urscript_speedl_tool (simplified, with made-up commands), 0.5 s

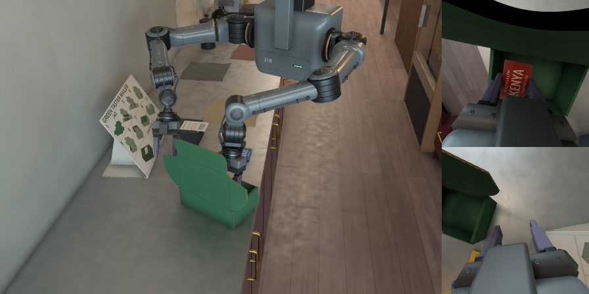R -244 918 1360, -7 87 -50, -99 0 14, 61. L -13 946 1186, -12 98 -16, -80 0 60, 54. Base. Camera 1063, -2 55 84, 100 4 0

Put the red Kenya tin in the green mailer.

right: speedl(in_tool([0.000, 0.000, 0.000, 0.00, 0.00, 0.00]), a=5)
right: rq_move(89)
left: speedl(in_tool([0.015, -0.005, 0.004, 0.02, 0.00, -0.04]), a=5)
left: rq_move(136)
set_base([0.000, 0.000, 0.000])
